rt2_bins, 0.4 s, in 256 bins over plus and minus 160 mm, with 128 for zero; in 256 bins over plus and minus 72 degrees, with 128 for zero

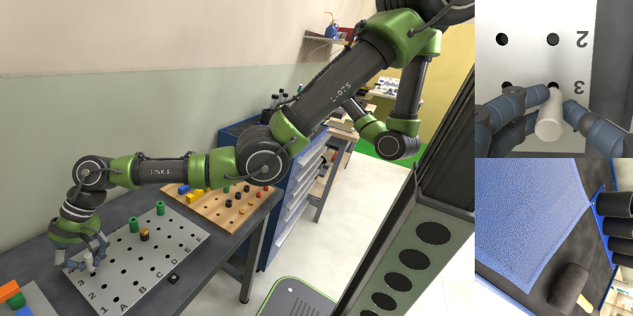R 382 -394 1094, 65 -37 -67, 58 -33 74, 126, tips 0 -75 146, 12 74 147, -12 74 147. L 533 599 926, 0 -3 -100, 9 100 -3, 8, tips 0 14 144, 12 -12 147, -12 -11 146. Base. Camera 80 728 1439, 45 -76 -47, -82 -56 11

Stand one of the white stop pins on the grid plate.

0 128 128 128 128 128 128 0 128 128 128 128 128 128 128 128 128 128 128 120 128 128 128 255 128 128 128 128 128 128 128 128 128 128 128 128
